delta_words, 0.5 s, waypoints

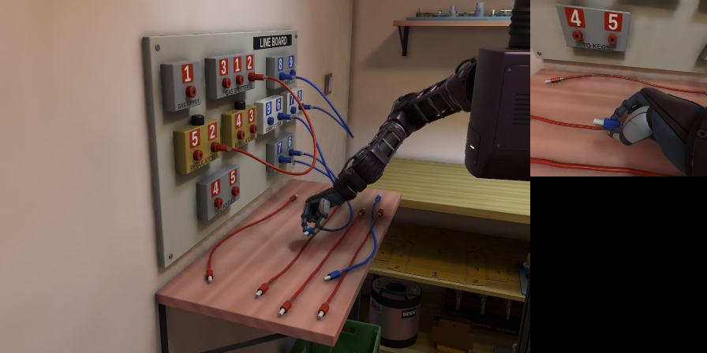R 111 485 1113, -30 84 -46, -75 8 65, 2, tips 13 28 104, 18 49 106, 5 38 53, -9 36 47, -18 35 43. Base. Camera 547, 0 30 95, 100 0 0

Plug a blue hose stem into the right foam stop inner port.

R right 90 up 34 away 89 tipnear 6 cw 18 tipright 3 close 2t506529486i501472484m500500500r500499500l501499500 B500500500
